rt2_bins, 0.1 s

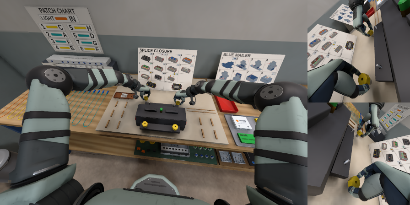R 608 -110 56, -1 0 -100, 51 86 0, 13, tips 13 22 104, 13 57 105, 5 38 53, -8 36 47. L 608 113 82, 0 0 -100, -66 75 0, 12, tips 13 -22 104, 13 -57 105, 5 -37 53, -9 -36 47. Base. Head 6 49. Camera 134 8 585, 65 7 -76, 10 -99 0

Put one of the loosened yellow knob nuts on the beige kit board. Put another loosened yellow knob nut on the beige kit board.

0 128 128 128 128 128 128 255 128 128 128 128 128 128 128 128 128 128 128 128 128 128 123 128 129 119 255 128 128 128 128 128 128 128 128 128 128 128 128 128 128 128 128 128
